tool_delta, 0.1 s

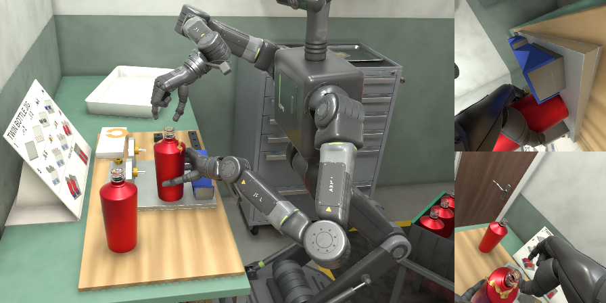R -143 481 1115, -24 96 -13, -82 -27 -51, 30, tips 15 13 125, 15 71 126, 6 44 74, -10 40 66, -21 39 60. L -137 664 1116, -95 30 -8, 7 -3 -100, 71, tips 16 -3 125, 21 -93 128, 5 -86 126, -13 -90 121, -28 -102 103. Base. Camera 762, 2 46 89, 100 -5 0

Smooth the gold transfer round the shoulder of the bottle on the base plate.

R519485497497498509487t500510500i500492500m500500500r500500500l500500500 L500500500500500500484t499450491i499528500m501521495r500500500l500501500 B500500500
